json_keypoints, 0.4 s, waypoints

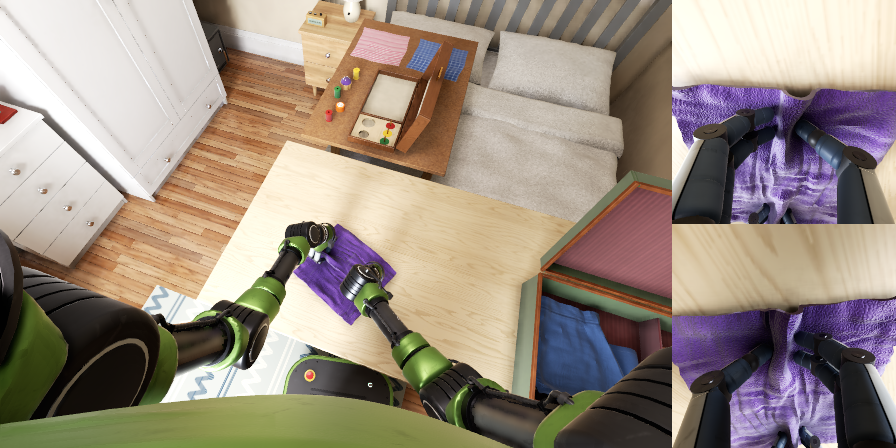R 407 -40 19, 1 5 -100, -83 56 2, 22, tips 0 -21 145, 12 20 146, -12 17 147. L 507 109 19, -4 -2 -100, 83 -56 -2, 21, tips 0 21 145, 12 -19 146, -12 -16 147. Base. Head 8 62. Camera 95 9 1029, 46 7 -88, 14 -99 0
{"right": {"points": [406.5, -46.3, 138.8, 425.0, -52.2, 18.5, 389.9, -28.5, 19.4], "thumb": [0.0, -21.2, 145.1], "index": [11.5, 19.5, 146.4], "middle": [-11.5, 16.8, 146.8]}, "left": {"points": [512.2, 110.4, 139.0, 524.4, 97.0, 18.6, 490.4, 120.1, 19.6], "thumb": [0.0, 20.6, 145.1], "index": [11.5, -18.8, 146.2], "middle": [-11.5, -16.4, 146.8]}, "base": [0.0, 0.0, 0.000], "head": [0.141, 1.083]}

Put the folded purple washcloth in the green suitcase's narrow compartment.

{"right": {"points": [405.9, -47.2, 135.7, 418.6, -49.5, 15.5, 394.2, -33.0, 16.2], "thumb": [0.0, -15.1, 145.0], "index": [11.5, 12.9, 146.3], "middle": [-11.5, 8.0, 145.9]}, "left": {"points": [511.7, 110.5, 136.7, 517.3, 101.3, 16.5, 495.3, 116.4, 17.2], "thumb": [0.0, 13.0, 145.5], "index": [11.5, -11.4, 146.7], "middle": [-11.5, -7.5, 147.0]}, "base": [0.0, -0.1, 0.000]}
